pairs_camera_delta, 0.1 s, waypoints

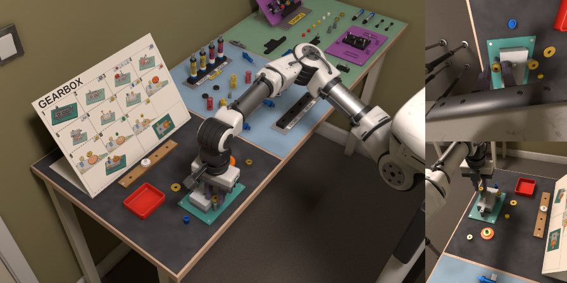R 7 144 1122, 0 71 71, -87 -35 36, 25. Camera 952, 0 -71 -70

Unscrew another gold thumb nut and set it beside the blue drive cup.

position x=+0 y=+0 z=+0 rotation rx=+0.0 ry=+28.3 rz=+28.1
